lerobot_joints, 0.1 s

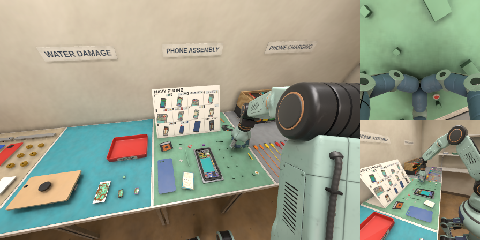R joints 23 23 98 5 50 37, 446 -194 9, -1 0 -100, 45 -89 0, 4, tips 0 -10 132, 9 5 133, -9 5 133. Torso joints 169. Base. Camera 64 196 576, 76 -12 -64, -16 -99 0
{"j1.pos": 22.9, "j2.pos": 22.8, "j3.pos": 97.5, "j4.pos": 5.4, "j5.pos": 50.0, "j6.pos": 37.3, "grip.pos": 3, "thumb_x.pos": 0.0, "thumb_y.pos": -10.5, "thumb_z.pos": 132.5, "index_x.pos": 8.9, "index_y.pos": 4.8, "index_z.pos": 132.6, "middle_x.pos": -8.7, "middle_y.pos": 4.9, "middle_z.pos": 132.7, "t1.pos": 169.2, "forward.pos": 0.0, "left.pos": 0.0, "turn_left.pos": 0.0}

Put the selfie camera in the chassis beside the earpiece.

{"j1.pos": 22.5, "j2.pos": 21.6, "j3.pos": 97.4, "j4.pos": 5.2, "j5.pos": 51.2, "j6.pos": 37.7, "grip.pos": 0, "thumb_x.pos": 0.0, "thumb_y.pos": -8.2, "thumb_z.pos": 131.1, "index_x.pos": 6.0, "index_y.pos": 2.9, "index_z.pos": 130.3, "middle_x.pos": -5.7, "middle_y.pos": 2.9, "middle_z.pos": 130.4, "t1.pos": 169.2, "forward.pos": -0.2, "left.pos": -0.2, "turn_left.pos": 0.0}
